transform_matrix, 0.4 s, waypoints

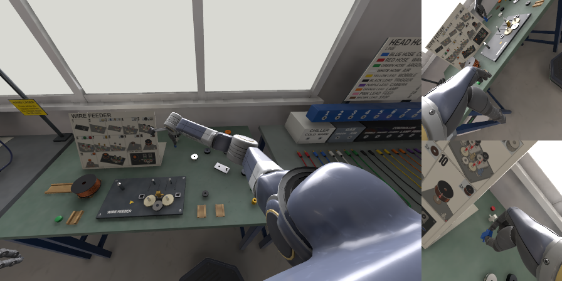R 711 -171 86, 1 0 -100, 98 -19 1, 4, tips 15 32 124, 16 58 125, 6 44 71, -10 40 62, -21 40 56. L 403 438 132, 0 0 -100, -62 78 0, 96, tips 15 12 123, 21 -106 124, 4 -106 125, -13 -107 122, -28 -104 102. Base. Head -32 43. Camera 105 -42 647, 62 -38 -69, -52 -85 0
right matrix: 0.188 0.982 0.005 0.711 0.982 -0.188 -0.003 -0.171 -0.002 0.005 -1.000 0.086; gripper: 0.004; thumb: 0.015 0.032 0.124; index: 0.016 0.058 0.125; middle: 0.006 0.044 0.071; ring: -0.010 0.040 0.062; little: -0.021 0.040 0.056
left matrix: -0.784 -0.621 -0.003 0.403 -0.621 0.784 0.000 0.438 0.002 0.002 -1.000 0.132; gripper: 0.096; thumb: 0.015 0.012 0.123; index: 0.021 -0.106 0.124; middle: 0.004 -0.106 0.125; ring: -0.013 -0.107 0.122; little: -0.028 -0.104 0.102
base: 0.000 0.000 0.000
head: -0.551 0.756

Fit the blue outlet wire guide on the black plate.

right matrix: -0.064 0.998 0.002 0.656 0.998 0.064 0.001 -0.152 0.001 0.002 -1.000 0.123; gripper: 0.000; thumb: 0.017 0.047 0.119; index: 0.019 0.043 0.120; middle: 0.006 0.044 0.067; ring: -0.010 0.041 0.058; little: -0.021 0.040 0.053
left matrix: -0.784 -0.621 -0.003 0.403 -0.621 0.784 0.001 0.438 0.001 0.002 -1.000 0.132
